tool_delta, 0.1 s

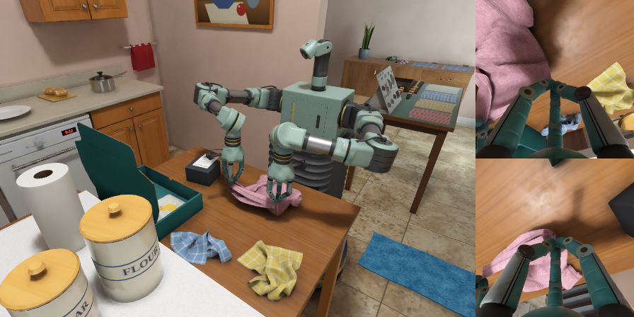R -32 610 905, -4 100 -5, 13 6 99, 0, tips 0 -6 148, 8 5 148, -7 6 148. L 133 610 779, -4 100 -6, 77 -1 -64, 0, tips 0 3 146, 7 -3 149, -7 -3 148. Base. Camera 710, -1 50 87, 100 1 0

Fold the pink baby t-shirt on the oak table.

R513478524498498500549t500533475i462477462m537476463 L475502524501503500552t500471478i460523460m539521462 B500500500
